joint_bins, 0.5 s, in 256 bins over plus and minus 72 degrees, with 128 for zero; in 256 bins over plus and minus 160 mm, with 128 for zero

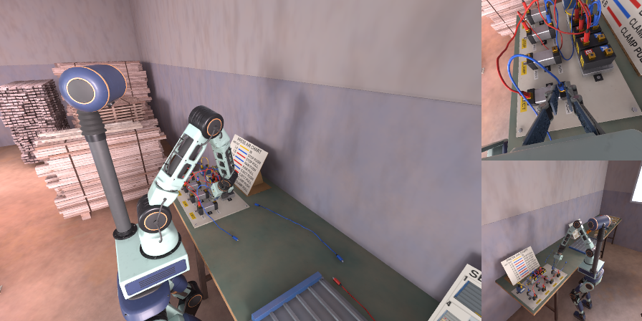R joints 4 32 24 129 70 28 -142, 375 285 87, -2 64 -77, 100 3 1, 18. Torso joints 369. Base. Camera -15 -695 818, 45 78 -43, 86 -50 -2

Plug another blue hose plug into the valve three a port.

126 116 121 128 112 137 145 38 128 128 128 128
